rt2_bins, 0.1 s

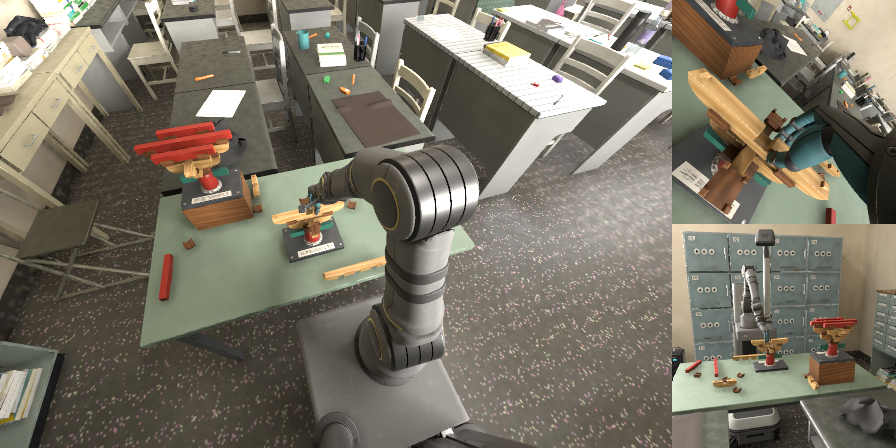R 483 59 176, -1 9 -100, 100 4 -1, 15, tips 14 25 105, 18 53 106, 3 52 105. Base. Head -17 55. Camera 9 138 766, 55 -17 -82, -30 -96 0

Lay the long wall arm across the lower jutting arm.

0 128 128 128 128 128 128 181 125 104 131 129 145 130 128 144 131 128 128 128 128 128
